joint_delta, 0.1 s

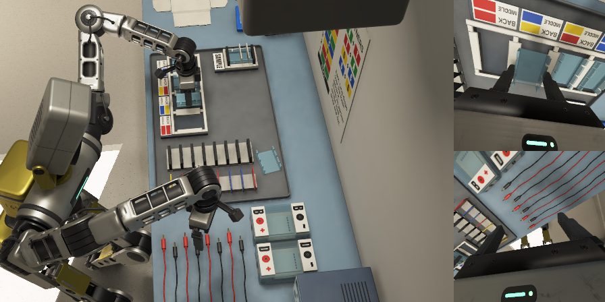R joints 136 1 -124 49 -36 101 -141, 489 -44 243, 0 0 -100, 0 -100 0, 110. L joints 32 129 -37 116 -60 77 23, 254 478 71, 0 0 -100, -38 92 0, 58. Torso joints 241. Base. Camera 728 -671 1559, -16 54 -83, 96 29 0

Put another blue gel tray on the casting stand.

R500500500501500500500500 L511508483507500495496496 B500500500
